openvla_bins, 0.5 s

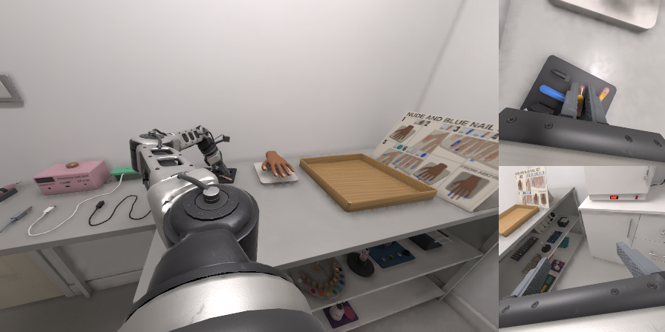R 394 280 -211, 64 8 76, 71 32 -63, 110. L -102 31 761, 47 74 48, 20 45 -87, 13. Base. Head 78 27. Camera 396, 0 -89 -45

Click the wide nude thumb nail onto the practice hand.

128 128 128 128 128 128 255 138 103 113 128 108 118 8 128 128 128 128 128
